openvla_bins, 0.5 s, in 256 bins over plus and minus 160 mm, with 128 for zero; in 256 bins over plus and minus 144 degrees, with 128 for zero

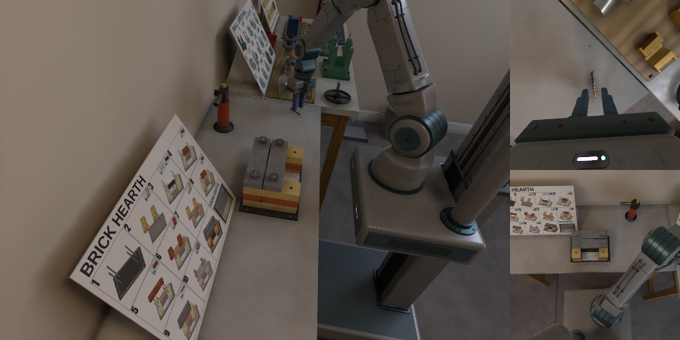R 168 -252 1244, -6 73 68, 79 -38 48, 23. Base. Camera 683, 6 -73 -68

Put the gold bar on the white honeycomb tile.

122 133 138 128 128 128 54 128 128 128
